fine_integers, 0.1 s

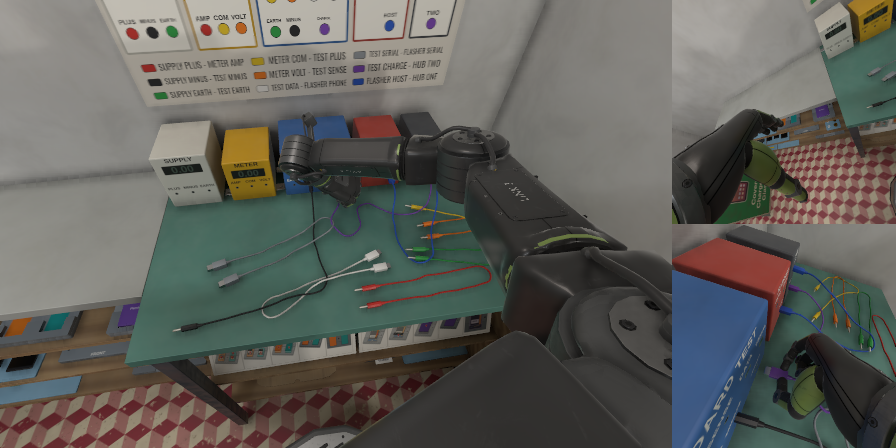R 578 -318 28, 40 -6 -92, -43 -90 -13, 4, tips 18 32 107, 20 57 111, 7 45 63, -10 43 56, -22 42 51. L 333 327 258, 0 0 -100, -100 0 0, 96, tips 15 12 123, 21 -106 124, 4 -106 125, -13 -107 122, -28 -104 102. Base. Head -29 49. Camera 90 -37 575, 57 -32 -76, -49 -87 0
57776,-31794,2843,-29567,7063,-6317,390,1759,3232,10724,1992,5729,11089,655,4515,6276,-1049,4333,5559,-2196,4219,5055,33255,32711,25812,22173,-22186,11,9600,1504,1197,12309,2109,-10565,12424,399,-10620,12530,-1254,-10689,12155,-2814,-10438,10222,0,0,0,-5097,8639

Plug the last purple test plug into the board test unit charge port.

58313,-31962,2842,-29566,7112,-6239,0,1776,4203,10155,2095,4219,10082,656,4524,6278,-1072,4367,5535,-2138,4150,5083,33229,32713,25817,22175,-22190,29,9600,1504,1197,12309,2109,-10565,12424,399,-10619,12530,-1254,-10689,12155,-2814,-10437,10222,4,9,-2,-5104,8639
